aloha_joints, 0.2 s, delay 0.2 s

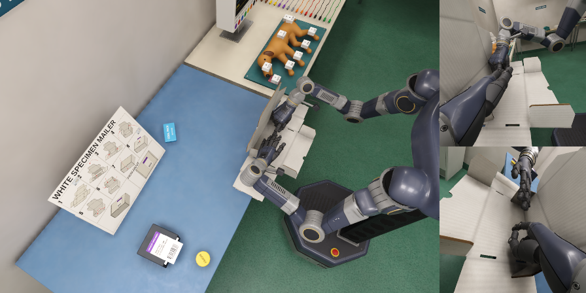R joints 27 32 -39 88 53 -86 -48, 492 -82 806, 2 6 -100, 35 94 7, 0, tips 33 78 95, 29 110 121, 5 40 64, -10 38 58, -22 37 55. L joints 37 37 -45 74 86 -97 -48, 436 98 833, -39 -38 -84, -31 91 -27, 29, tips 55 -104 74, 27 -143 97, 4 -154 102, -18 -145 97, -40 -125 82. Torso joints 517. Base. Camera 407 691 1923, 23 -42 -88, -88 -48 0
[0.650, 0.651, -0.780, 1.298, 1.505, -1.696, -0.831, 0.31, 0.055, -0.104, 0.074, 0.027, -0.143, 0.097, 0.004, -0.154, 0.102, -0.018, -0.145, 0.097, -0.040, -0.125, 0.082, 0.472, 0.560, -0.687, 1.529, 0.930, -1.498, -0.844, 0.00, 0.033, 0.078, 0.095, 0.029, 0.110, 0.121, 0.005, 0.040, 0.064, -0.010, 0.038, 0.058, -0.022, 0.037, 0.055, 0.517, 0.000, 0.000, 0.000]

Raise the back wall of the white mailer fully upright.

[0.645, 0.641, -0.784, 1.255, 1.512, -1.711, -0.810, 0.31, 0.055, -0.104, 0.074, 0.027, -0.143, 0.097, 0.004, -0.154, 0.102, -0.018, -0.144, 0.098, -0.040, -0.122, 0.086, 0.450, 0.583, -0.697, 1.599, 0.893, -1.564, -0.749, 0.00, 0.033, 0.077, 0.094, 0.026, 0.094, 0.125, 0.005, 0.040, 0.064, -0.010, 0.038, 0.059, -0.022, 0.037, 0.055, 0.515, 0.000, 0.000, 0.000]
